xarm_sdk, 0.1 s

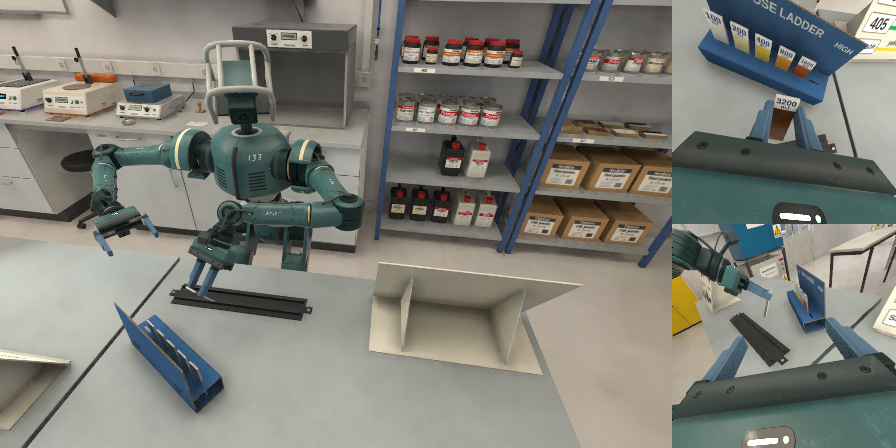R 442 -184 168, 52 82 -22, 84 -54 0, 110. L 535 62 132, 65 -26 -72, -28 -96 9, 29. Base. Camera 1051 521 751, -81 -16 -57, -21 98 2
right.set_servo_cartesian([441.9, -183.9, 168.0, 179.4, -77.5, 58.1])
right.set_gripper_position(850)
left.set_servo_cartesian([534.7, 61.9, 132.2, 173.2, -43.7, -11.7])
left.set_gripper_position(225)
base.move(0.0, 0.0, 0.0)

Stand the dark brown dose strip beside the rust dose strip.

left.set_servo_cartesian([544.3, 37.6, 136.6, 173.3, -52.8, -14.3])
left.set_gripper_position(162)
base.move(-0.1, 0.0, 0.0)
